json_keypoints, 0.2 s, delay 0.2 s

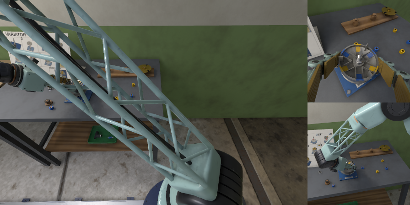R 805 177 89, 21 -68 -70, -96 -30 0, 110. Base. Camera 44 163 607, 55 -40 -74, -59 -81 0
{"arm": {"points": [779.6, 258.3, 173.5, 867.2, 196.0, 89.3, 742.6, 157.4, 89.2]}, "base": [0.0, 0.0, 0.000]}

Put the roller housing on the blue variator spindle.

{"arm": {"points": [779.5, 258.1, 173.6, 874.6, 198.3, 89.4, 735.4, 155.1, 89.1]}, "base": [0.0, -0.1, 0.000]}
